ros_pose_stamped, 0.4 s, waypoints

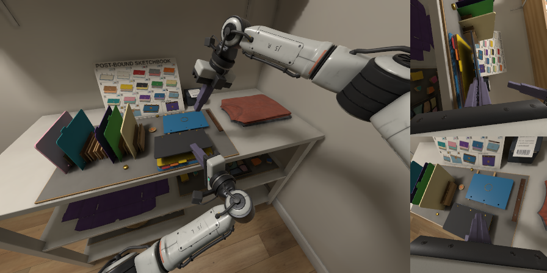R 626 -11 177, 20 40 -89, 37 -87 -31, 0. L 515 9 67, 90 42 -13, 13 3 99, 3. Base. Camera 154 -6 438, 75 -5 -66, -7 -100 0
right_pose: {position: {x: 0.6255, y: -0.0114, z: 0.1768}, orientation: {x: -0.958, y: -0.169, z: -0.137, w: 0.185}}
right_gripper: {position: 0.0000}
left_pose: {position: {x: 0.5155, y: 0.0090, z: 0.0665}, orientation: {x: 0.414, y: 0.628, z: 0.562, w: 0.346}}
left_gripper: {position: 0.0032}
base: {forward: 0.0000, left: 0.0000, turn_left: 0.000}

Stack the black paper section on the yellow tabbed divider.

right_pose: {position: {x: 0.6255, y: -0.0113, z: 0.1768}, orientation: {x: -0.958, y: -0.169, z: -0.137, w: 0.185}}
right_gripper: {position: 0.0002}
left_pose: {position: {x: 0.5178, y: 0.0082, z: 0.0614}, orientation: {x: 0.413, y: 0.628, z: 0.562, w: 0.345}}
left_gripper: {position: 0.0004}
base: {forward: -0.0002, left: 0.0001, turn_left: 0.000}
